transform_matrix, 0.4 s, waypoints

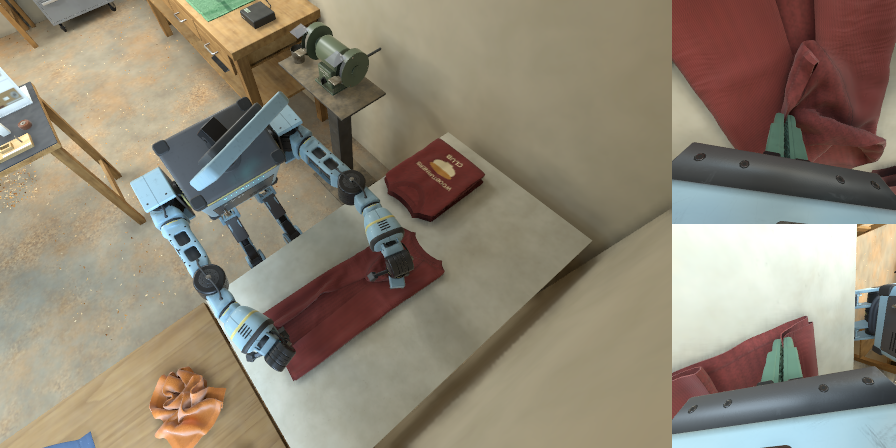R 575 -191 27, -61 -1 -79, -79 -1 61, 2. L 684 269 38, -11 7 -99, -84 53 13, 3. Base. Camera 945 -70 1215, -42 23 -88, 58 81 -7
right matrix: 0.017 -0.789 -0.614 0.575 -1.000 -0.012 -0.011 -0.191 0.001 0.614 -0.789 0.027; gripper: 0.002
left matrix: -0.534 -0.838 -0.111 0.684 -0.846 0.529 0.068 0.269 0.002 0.130 -0.991 0.038; gripper: 0.003
base: 0.000 0.000 0.000

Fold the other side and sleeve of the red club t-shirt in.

right matrix: 0.016 -0.788 -0.615 0.574 -1.000 -0.012 -0.011 -0.191 0.002 0.615 -0.789 0.027; gripper: 0.014
left matrix: -0.535 -0.838 -0.111 0.684 -0.845 0.531 0.069 0.269 0.001 0.130 -0.991 0.038; gripper: 0.020
